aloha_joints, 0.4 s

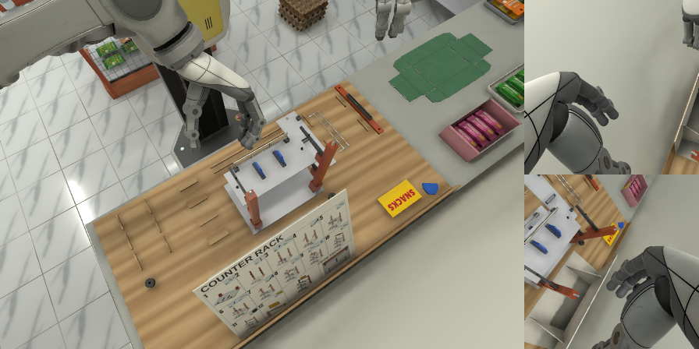R joints 105 63 -64 117 97 -82 -9, 590 -129 1288, 39 -41 -82, 22 91 -35, 70, tips 11 7 134, 25 94 136, 7 92 135, -11 92 131. L joints 148 79 -115 119 101 -44 32, 598 179 1385, 31 1 -95, -77 59 -24, 57, tips 13 -14 134, 26 -87 136, 7 -88 135, -11 -43 71. Torso joints 733. Base. Camera 832 -191 1701, -33 19 -92, 54 84 -2
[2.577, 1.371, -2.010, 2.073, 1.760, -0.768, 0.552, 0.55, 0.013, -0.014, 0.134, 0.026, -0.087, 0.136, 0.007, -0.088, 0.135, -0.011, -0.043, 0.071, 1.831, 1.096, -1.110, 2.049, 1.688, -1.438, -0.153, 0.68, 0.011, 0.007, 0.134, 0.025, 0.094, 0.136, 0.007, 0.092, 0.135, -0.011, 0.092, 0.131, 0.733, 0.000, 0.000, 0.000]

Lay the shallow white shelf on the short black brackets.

[2.577, 1.372, -2.011, 2.074, 1.760, -0.768, 0.553, 0.55, 0.012, -0.014, 0.134, 0.026, -0.088, 0.136, 0.007, -0.088, 0.135, -0.011, -0.043, 0.071, 1.817, 0.950, -1.207, 2.173, 1.482, -1.387, 0.389, 0.39, 0.014, 0.022, 0.134, 0.025, 0.078, 0.136, 0.007, 0.074, 0.135, -0.011, 0.074, 0.131, 0.733, 0.000, 0.000, 0.000]
